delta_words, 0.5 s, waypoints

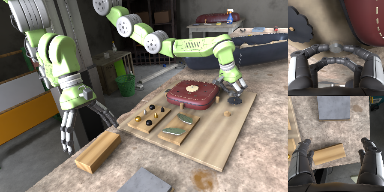R -194 336 432, 19 94 -27, -69 -7 -72, 126, tips 18 -74 147, 18 74 147, -18 74 147, -18 -74 147. L 373 451 792, 34 93 14, -38 0 92, 29, tips 18 23 130, 18 -22 130, -18 -6 129, -18 6 129. Base. Camera 472, -6 47 88, 99 12 0

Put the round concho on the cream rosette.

R right 0 tipaway 0 L up 10 near 1 tipaway 0 close 15t500492497i500511495m500507495r500493496 B500500500
